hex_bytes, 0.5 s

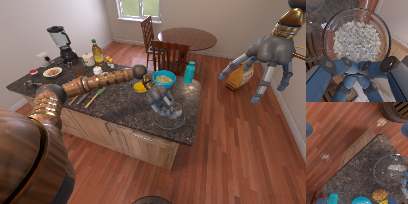R 400 326 423, 0 100 0, -94 0 33, 195, tips 0 -110 179, 109 0 179, 0 109 179, -109 0 179. L 97 571 459, 60 66 -46, 71 -18 68, 4, tips 0 12 175, 10 2 174, -1 -12 175, -11 -1 175. Camera 1685, 0 73 69, 100 0 0

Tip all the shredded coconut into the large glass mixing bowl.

8008008008008008000008008008008008008008008008008008008007DC88A7596924525BAFFF800800800800800800800800800800800800
